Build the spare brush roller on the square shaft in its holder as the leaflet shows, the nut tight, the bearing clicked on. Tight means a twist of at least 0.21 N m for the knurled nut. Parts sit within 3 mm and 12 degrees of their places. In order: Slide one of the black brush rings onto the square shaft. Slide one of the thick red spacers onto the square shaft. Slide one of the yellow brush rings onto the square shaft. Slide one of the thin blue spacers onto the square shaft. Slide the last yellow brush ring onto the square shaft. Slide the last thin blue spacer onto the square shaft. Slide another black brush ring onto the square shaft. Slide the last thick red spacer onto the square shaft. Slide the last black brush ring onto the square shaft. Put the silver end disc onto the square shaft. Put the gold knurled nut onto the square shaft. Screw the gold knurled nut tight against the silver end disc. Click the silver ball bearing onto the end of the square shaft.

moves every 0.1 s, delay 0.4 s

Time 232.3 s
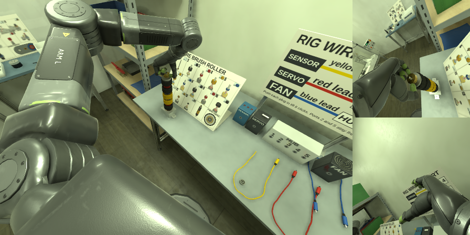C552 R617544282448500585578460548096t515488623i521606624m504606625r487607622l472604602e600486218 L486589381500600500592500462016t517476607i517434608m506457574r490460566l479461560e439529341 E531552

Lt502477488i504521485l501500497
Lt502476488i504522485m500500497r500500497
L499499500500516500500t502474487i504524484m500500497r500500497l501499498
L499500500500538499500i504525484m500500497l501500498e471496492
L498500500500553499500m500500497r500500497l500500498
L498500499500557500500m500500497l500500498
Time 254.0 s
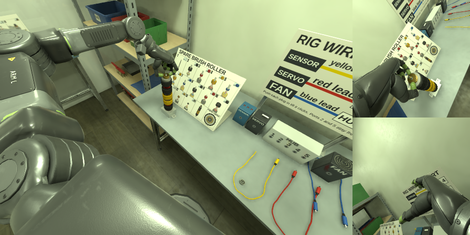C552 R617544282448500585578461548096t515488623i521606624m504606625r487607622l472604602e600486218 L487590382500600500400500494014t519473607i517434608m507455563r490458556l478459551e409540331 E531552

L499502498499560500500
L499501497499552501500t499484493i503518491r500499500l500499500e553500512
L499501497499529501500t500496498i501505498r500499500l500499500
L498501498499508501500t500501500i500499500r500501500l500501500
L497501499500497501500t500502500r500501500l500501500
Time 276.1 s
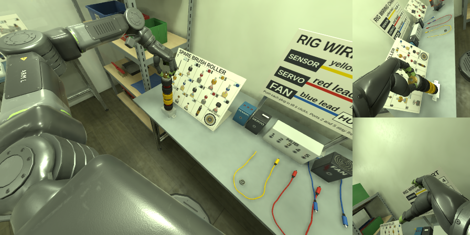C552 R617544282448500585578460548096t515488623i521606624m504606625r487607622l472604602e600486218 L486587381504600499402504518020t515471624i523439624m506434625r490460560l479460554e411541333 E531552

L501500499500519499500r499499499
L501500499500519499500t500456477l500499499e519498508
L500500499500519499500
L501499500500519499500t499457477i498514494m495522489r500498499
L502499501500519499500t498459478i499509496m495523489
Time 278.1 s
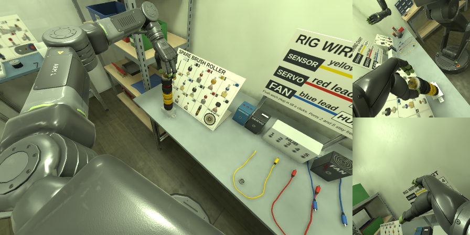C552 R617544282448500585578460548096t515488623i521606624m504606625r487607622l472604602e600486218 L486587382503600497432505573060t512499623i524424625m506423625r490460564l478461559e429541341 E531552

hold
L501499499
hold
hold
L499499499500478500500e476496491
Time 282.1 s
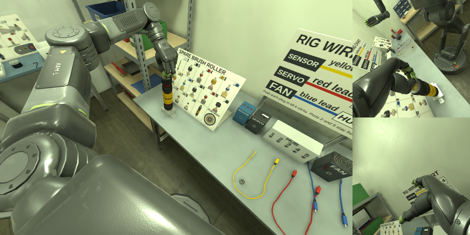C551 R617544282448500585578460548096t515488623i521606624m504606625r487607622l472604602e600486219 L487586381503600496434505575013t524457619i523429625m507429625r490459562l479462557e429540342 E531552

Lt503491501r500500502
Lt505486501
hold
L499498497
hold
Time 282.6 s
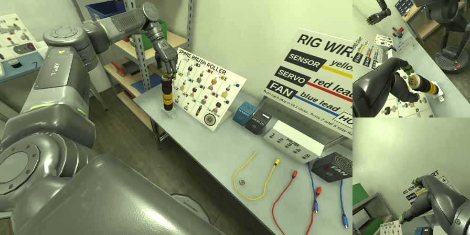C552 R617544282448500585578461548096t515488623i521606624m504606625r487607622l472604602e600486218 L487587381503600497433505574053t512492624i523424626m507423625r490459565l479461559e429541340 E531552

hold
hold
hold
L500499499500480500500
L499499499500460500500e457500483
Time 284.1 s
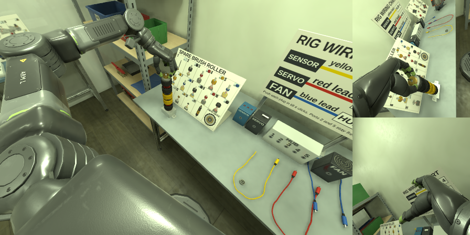C552 R617544282448500585578461548096t515488623i521606624m504606625r487607622l472604602e600486218 L486587381505600499401505512023t515474625i524438626m507434626r490459566l479461559e408541331 E531552

Lt506458479r500500497
L501499499500501500500t507456477i496520491m498524488r500500497l501499497
L501499499500507500500i496520492e505496502
L501498499500514499500t507456477r500500497
L501498499500518499500t508459480i499516493m506521490r500500497l500500498
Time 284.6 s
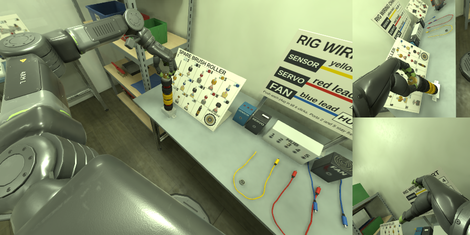C552 R617544282448500585578460548096t515488623i521606624m504606625r487607622l472604602e600486218 L486587381504600499401504511020t514472624i524440624m509435625r490459563l479461557e409541331 E531552

L501499500500518499500t508459479i499509496m507526487l500500498
L501499500500518500500t505461479i498510495m506527486r500499497
L501499499500518500500t502467485i498508497m501525488l500499498
L500499499500519500500t499470486m502524488
L500499499500519500500t499466483i497511495m503525487r499499499
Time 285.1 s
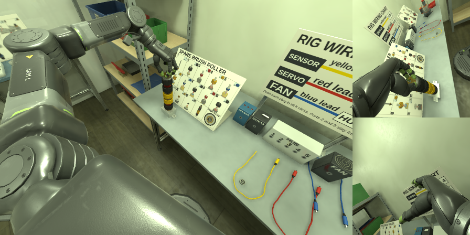C552 R617543282448500585578460548096t515488623i521606624m504606625r487607622l472604602e600485218 L486586381504600498406505534013t517468623i524446623m504434626r490459559l479460553e414540334 E531552

L500499499500518500500t498463480i496514493m501527485l500499499
L502499500500518500500i498510495m494524487r499499499e522496508
L503498501500518500500t499463480i499508498m496528486r500499499l500499500
L503498501501517500500t498465481i499510496
L503498500501511500500
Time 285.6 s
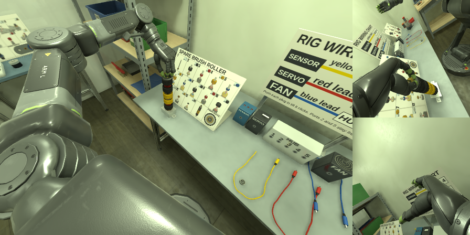C552 R617543282448500585578460548096t515488623i521606624m504606625r487607622l472604602e600486218 L486587381504600497422505562006t519464623i522451621m508436625r490458556l479459551e423541339 E531552

Lt498473488i499508496m499522490
L503498502501498500500t499490497i501503499m500507498
L504499503501496500500t501501500i502499500m499497500
L504499503500494500500t501501500i501498500m500496500
L504499502500494500500t500502500i501498500m499496500
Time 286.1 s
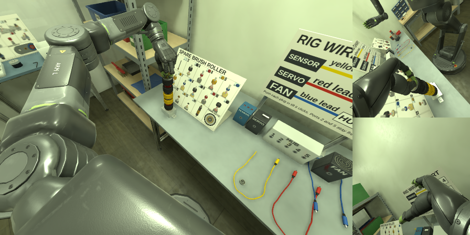C552 R617543282448500585578460548096t515488623i521606624m504606625r487607622l472604602e601486219 L486587380503600496438505578002t518463622i520453621m507439625r490457556l478458551e430540342 E531552

Lt499502500i501497500m500497500
Lt497507500i501491501m500495500r500501501l500501501
Lt494515501i501479503m500490500r500501502l500500503
L502499500t493521501i502473503m500489500r500502506l500501503
Lt493519500i500475501m500493499r500501504l501502506
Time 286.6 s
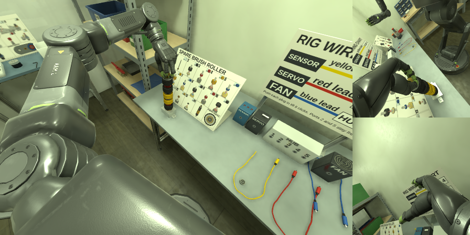C552 R617544282448500585578460548096t515488623i521606624m504606625r487607622l472604602e600486218 L486587381503600496433505574009t522465623i523450622m506433626r490457556l478458551e429540341 E531552

Lt496511500i500490501m500499500
Lt500500501i499500501r500500502l500500503
Lt501495501i500504501l500500502
Lr500500502l500500502
L500499499500499500500t501497500r500500502
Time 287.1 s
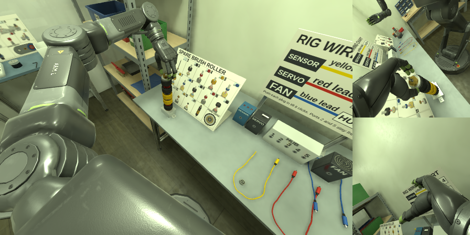C552 R617544282448500585578461548096t515488623i521606624m504606625r487607622l472604602e600486218 L486587381503600496433505574052t514488624i524420625m506423625r490459561l479460557e428540341 E531552

L500499499500484500500r500500502
L499499499500463501500r500500502
L497498498501449500500r500500502e447499477
L498497497501445499500t500499500i500502500m501502500
L500497497500460499500t500493500i500507500m501508500
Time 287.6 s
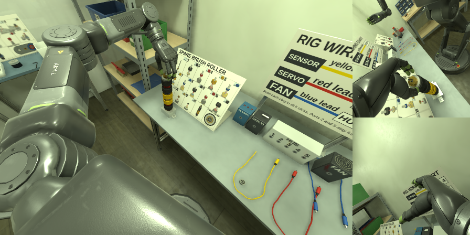C552 R617544282448500585578461548096t515488623i521606624m504606625r487607622l472604602e600486218 L487587381503600496427505568044t515483625i524424626m506424626r490459564l478460559e426541340 E531552

L501498498500480499500t500488500i500513500m500513500
L502499500t500488500i500513500m500513500
Lt500489500i500506500m500502499
Lt500498499i500504499m500501498
Lt501481494i498508497m499512495r500500499l501500499
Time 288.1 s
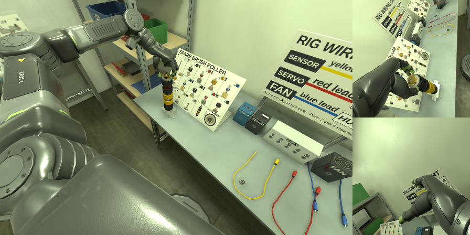C552 R617544282448500585578460548096t515488623i521606624m504606625r487607622l472604602e601486219 L487587381504600500400504504027t515475625i524433626m506433626r490459566l478460559e408541331 E531552

Lt502477491i498513495m499519493r500500497l501500497
Lt502475491i498511496m499517494
Lt503475490i498511496m499517493r500500497
Lt503474490m499517493r500500497l500500498
L500499499500506500500t503473489i498511496m500518492l500500498
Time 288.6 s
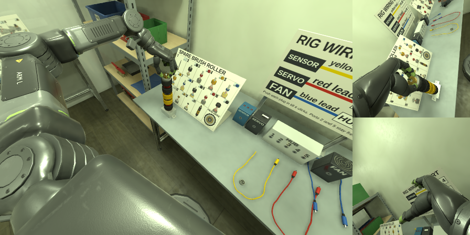C552 R617544282448500585578460548096t515488623i521606624m504606625r487607622l472604602e600486218 L486587381504600500400504504019t515471624i523439625m506434626r490459565l479460558e407541330 E531552

L500499499500513500500t503472489i499512496r500500497l500500498
L500499500500518500500t502471489m499519492l500499498
L500499500500520500500t501470488i498513495r500499497l500499498e517498510
L500499499500521500500t500469487l500499498
L500499499500520500500t499468487i497514495m500519492l500499498
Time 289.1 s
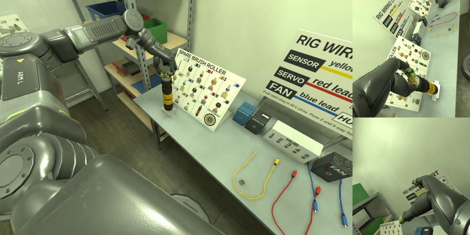C552 R617544282448500585578460548096t515488623i521606624m504606625r487607622l472604602e600486218 L486587381504600500401504513018t517470624i523440625m507435626r490460560l479460555e409541331 E531552

L500499499500520500500t498468486m501519491r500499499
L500499499500520500500i497514494m502520490
L501499499500520500500t496468485i497515494m502521490
L501499499500520500500m501521489e523496509
L500499499500521500500t493467484i497516493m500522489r499499500
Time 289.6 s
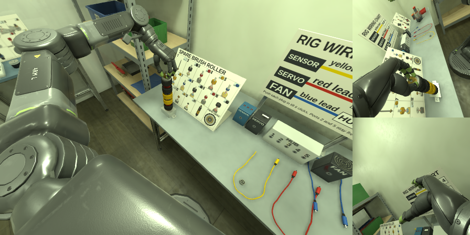C552 R617544282448500585578461548096t515488623i521606624m504606625r487607622l472604602e600486218 L486587381504600498411505546015t520468624i524441625m503436626r490459557l478459552e418541336 E531552

L500499499500521500500t492467483
L501499499500515500500t491468484m506523488
Lt495471486m506523487r500500499
L500498499500500501500t495487495i499507497m504511495
L500498499500497501500t500502500i501497501m495500499r501500500
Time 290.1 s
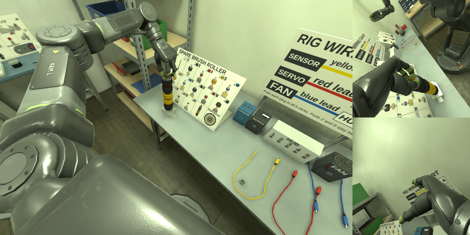C552 R617543282448500585578460548096t515488623i521606624m504606625r487607622l472604602e600485218 L486586381504600496433505574010t523465623i523442624m499438625r490457557l478459551e428540341 E531552

L501498500501495500500t500503501i501494502m494499500r500500501
L502499501501495500500t500504501i501493502m497499500
L501499500500496500500t500503500i500495501m498498500
Lt498505500i500494500m500496500r500500501l500501501
L500499499500499500500t494514501i500488501m502489500r500500502l500501504
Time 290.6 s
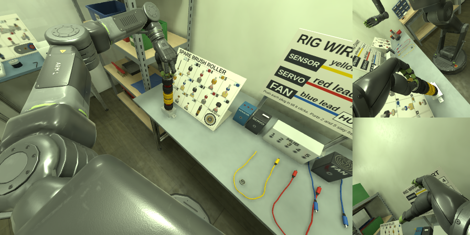C552 R617543282448500585578460548096t515488623i521606624m504606625r487607622l472604602e600485218 L486586381503600496435505576010t523465622i523443623m499437625r490458557l478459551e430540341 E531552

Lt491518501i500486501m504488500r500503504l500501503
Lt490518501m505492500r500503504l501501506
Lt491514500m504497500r500501503l501501504
Lt498501500m504500500r500500502l501501504
Lt502496500i501499500m503500500r500500502
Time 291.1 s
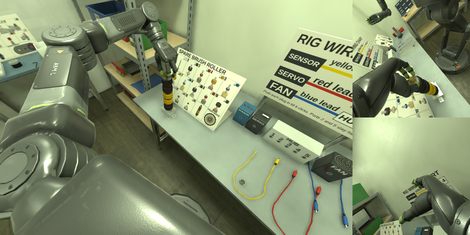C552 R617543282448500585578461548096t515488623i521606624m504606625r487607622l472604602e600485218 L486586381503600496432505574034t520477624i523430625m500427625r490458560l478460554e428540341 E531552

Lt503494501r500500502
Lr500500502
Lr500500502
L500499499500495500500
L499499499500480500500
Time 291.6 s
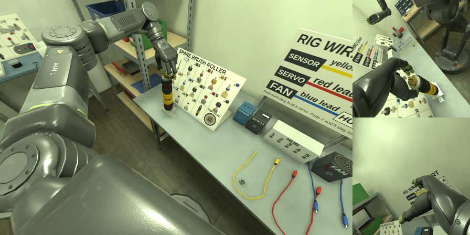C552 R617543282448500585578461548096t515488623i521606624m504606625r487607622l472604602e600485218 L486586381503600496432505574046t514485624i524424625m506424625r490460564l479461559e428540341 E531552

L499498499500465500500e462497484
L498498498501457500500
L499498498500462500500t500495500i500504500m500504500
L500498498500477499500t500490500i500509500m500509500
L501499499500491499500t500487500i500512500m500512500
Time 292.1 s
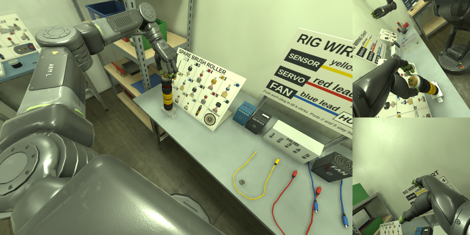C552 R617543282448500585578461548096t515488623i521606624m504606625r487607622l472604602e599485218 L486586381503600497416504554044t515483625i524424625m506424625r490460566l479461559e420540337 E531552

Lt500488500i500512500m500512500
Lt501494498i499503499m500503499
Lt502480492i498507497m500509495r500499498l500500498
Lt504464483i497513494m499516491r500500497
Lt505459479i497518493m499521490l501500497
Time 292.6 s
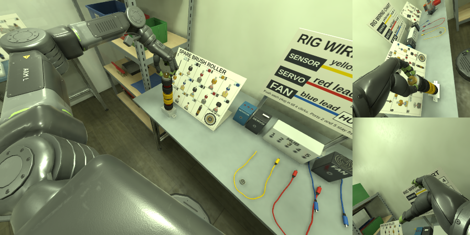C552 R617543282448500585578460548096t515488623i521606624m504606625r487607622l472604602e600485218 L486586381505600499402505521023t515473625i524436625m506433626r490460566l479461559e411540333 E531552

Li498518493r500500497
Lt506458479i498520493m499523490r500500497l501499497
L501498499500502500500i498519493
L501498499500509500500t507457478i497517493r500500497l500500498
L501498499500516499500l500500498
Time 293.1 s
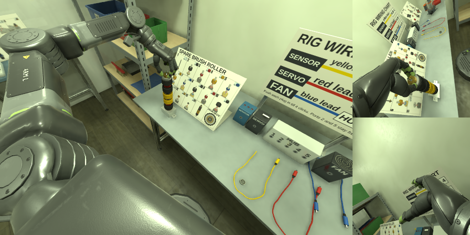C552 R617543282448500585578460548096t515488623i521606624m504606625r487607622l472604602e600485218 L486586381504600499402504521020t514471624i523438624m506433625r490460563l479461556e411540332 E531552

L501498499500520499500
L500498499500520499500r500499498l500499498
L500499499500519499500
L501499498500520499500
L501499498500520500500t498457477i497519492m500519490r499499499l500499499e522497509
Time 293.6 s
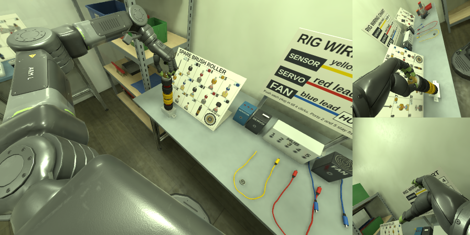C552 R617543282448500585578460548096t515488623i521606624m504606625r487607622l472604602e600485218 L486586381504600498408504539020t518472624i523438624m505435625r490460559l479460553e416540335 E531552

L500499498499520500500
L500499498499520499500t498457477
L500499498499518499500i498520492r500499499
L500499498500511499500
L499498497500504499500t496460481i498519493m500517492
